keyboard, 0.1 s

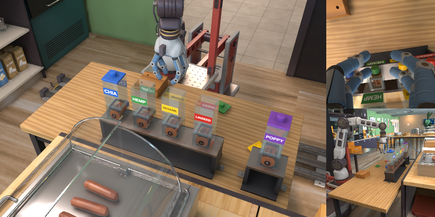R 13 635 910, -1 100 -1, 85 0 -53, 35, tips 19 -26 146, 18 26 147, -18 26 147, -18 -26 147. Base. Camera 865, -1 65 76, 100 1 0

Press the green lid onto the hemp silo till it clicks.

> d18 f14 w7 e1
